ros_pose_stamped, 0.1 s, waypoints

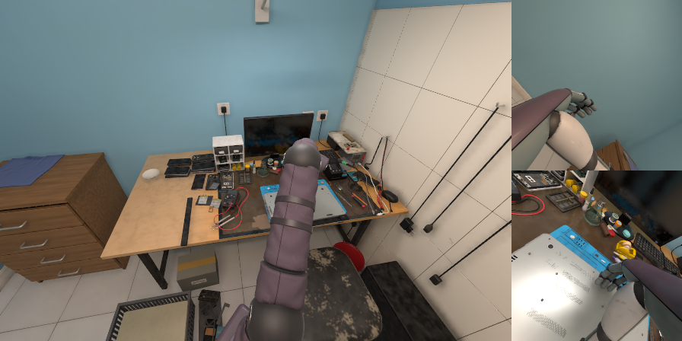R 242 -804 76, -18 16 -97, 71 -66 -24, 100, tips 15 -16 139, 21 99 141, 4 99 141, -12 100 136, -27 102 121. L 579 326 295, 95 -30 5, -30 -95 5, 114, tips 15 24 137, 21 -109 141, 4 -109 140, -13 -110 136, -28 -111 118. Camera 22 -73 804, 46 -64 -62, -82 -58 0
right_pose: {position: {x: 0.2421, y: -0.8037, z: 0.0760}, orientation: {x: -0.910, y: -0.396, z: 0.050, w: 0.110}}
right_gripper: {position: 0.1001}
right_thumb: {thumb_x: 0.0150, thumb_y: -0.0157, thumb_z: 0.1393}
right_index: {index_x: 0.0209, index_y: 0.0993, index_z: 0.1406}
right_middle: {middle_x: 0.0040, middle_y: 0.0994, middle_z: 0.1405}
right_ring: {ring_x: -0.0124, ring_y: 0.1001, ring_z: 0.1361}
right_little: {little_x: -0.0274, little_y: 0.1025, little_z: 0.1207}
left_pose: {position: {x: 0.5793, y: 0.3256, z: 0.2955}, orientation: {x: 0.685, y: -0.089, z: 0.712, w: 0.127}}
left_gripper: {position: 0.1142}
left_thumb: {thumb_x: 0.0150, thumb_y: 0.0244, thumb_z: 0.1374}
left_index: {index_x: 0.0211, index_y: -0.1093, index_z: 0.1406}
left_middle: {middle_x: 0.0040, middle_y: -0.1093, middle_z: 0.1405}
left_ring: {ring_x: -0.0125, ring_y: -0.1100, ring_z: 0.1359}
left_little: {little_x: -0.0280, little_y: -0.1111, little_z: 0.1181}

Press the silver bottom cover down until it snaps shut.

right_pose: {position: {x: 0.2229, y: -0.7844, z: 0.0758}, orientation: {x: -0.912, y: -0.392, z: 0.049, w: 0.112}}
right_gripper: {position: 0.0996}
right_thumb: {thumb_x: 0.0150, thumb_y: -0.0150, thumb_z: 0.1401}
right_index: {index_x: 0.0209, index_y: 0.0991, index_z: 0.1405}
right_middle: {middle_x: 0.0040, middle_y: 0.0998, middle_z: 0.1406}
right_ring: {ring_x: -0.0125, ring_y: 0.0999, ring_z: 0.1362}
right_little: {little_x: -0.0274, little_y: 0.1026, little_z: 0.1207}
left_pose: {position: {x: 0.5798, y: 0.3248, z: 0.2955}, orientation: {x: 0.685, y: -0.089, z: 0.711, w: 0.127}}
